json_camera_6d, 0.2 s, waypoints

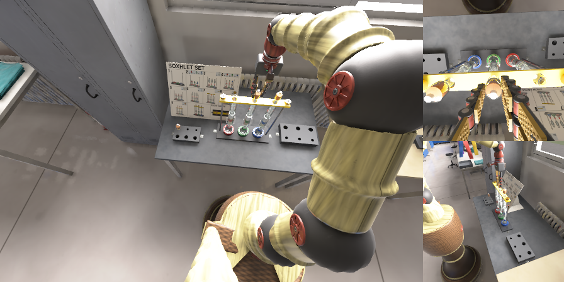R 216 -226 755, 0 41 91, -99 -9 4, 28. Base. Camera 1736, 0 -42 -91
{"arm": {"position": [0.216, -0.226, 0.755], "rotation": [-0.102, 0.905, -0.413, -0.995, -0.093, 0.042], "gripper": 0.028}, "base": [0.000, 0.000, 0.000]}

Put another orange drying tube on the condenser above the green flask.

{"arm": {"position": [0.216, -0.227, 0.755], "rotation": [-0.102, 0.905, -0.413, -0.995, -0.093, 0.042], "gripper": 0.040}, "base": [0.000, 0.000, 0.000]}
